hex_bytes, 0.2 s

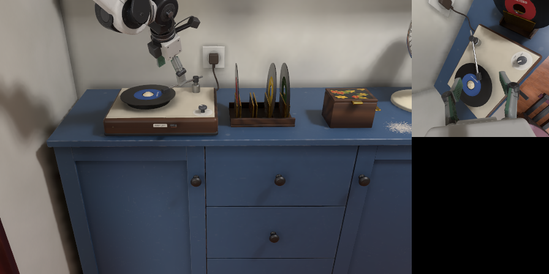R -106 365 1076, 4 85 52, 66 37 -66, 86. Base. Camera 538, -1 48 88, 100 1 0

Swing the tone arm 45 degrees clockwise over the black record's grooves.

7918856A07E97F87FC0EB800800800
